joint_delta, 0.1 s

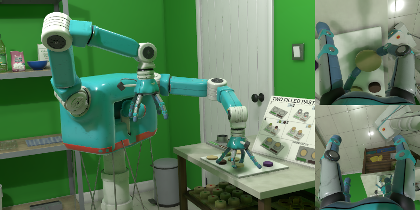R joints 145 69 -124 120 -48 70 146, 354 -226 303, 0 0 -100, 0 100 0, 126, tips 0 -73 123, 72 0 123, 0 72 123, -72 0 123. L joints 79 40 -84 79 -91 72 -36, 526 162 32, 1 -4 -100, 0 -100 4, 49, tips 0 33 114, 90 0 114, 0 -30 112, -92 0 112. Torso joints 442. Base. Camera 1106 -1320 531, -54 83 -14, 84 54 -5

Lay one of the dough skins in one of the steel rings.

R500500500500500500501500 L504568507578507511512497t500498499i504500496m500502499r498500498 B500500500
